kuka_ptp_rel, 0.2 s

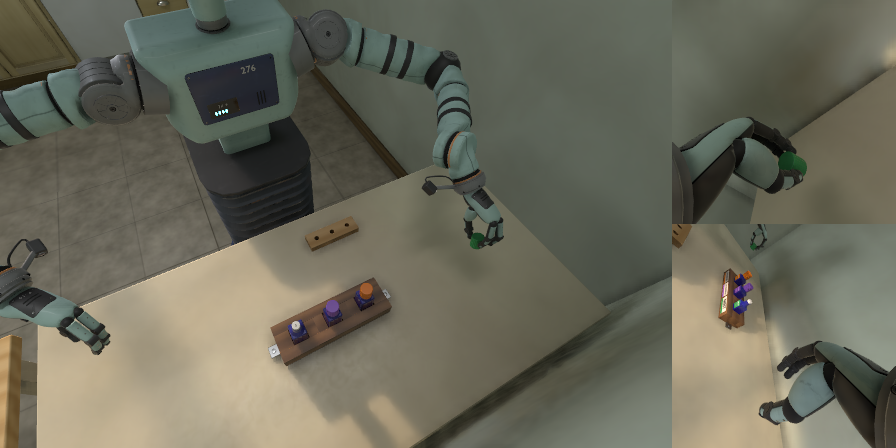R joints 1 91 5 112 112 -44 -22, 466 -389 208, 38 -4 -92, 66 71 24, 45, tips 13 10 105, 21 67 105, 5 68 105. L joints 45 69 -40 103 53 -69 85, 587 343 138, 28 -2 -96, -93 -24 -27, 18, tips 12 -22 104, 21 -51 106, 6 -54 105. Torso joints 284. Base. Camera 750 -101 724, -48 26 -83, 46 89 1

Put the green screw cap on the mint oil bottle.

R: PTP_REL {A1 -0.07, A2 0.01, A3 0.07, A4 0.02, A5 0.00, A6 0.01, A7 0.00}
R: GRIP(45.0)
L: PTP_REL {A1 2.86, A2 -5.60, A3 -0.60, A4 5.56, A5 -2.90, A6 -13.00, A7 13.02}
L: GRIP(3.0)
